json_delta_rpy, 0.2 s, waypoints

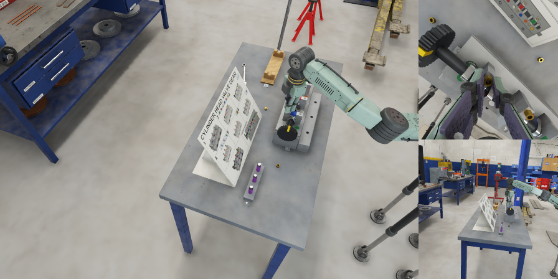R 769 239 180, 0 0 -100, 85 -53 -1, 12. Base. Camera 499 1117 1107, 38 -47 -80, -80 -60 -3

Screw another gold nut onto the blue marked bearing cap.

{"arm": {"position": {"x": -0.7, "y": 0.6, "z": 0.0}, "rotation": {"roll": -0.1, "pitch": 0.0, "yaw": -29.4}, "grip": 0.06}, "base": {"forward": 0.0, "left": -0.1, "turn_left": 0.0}}
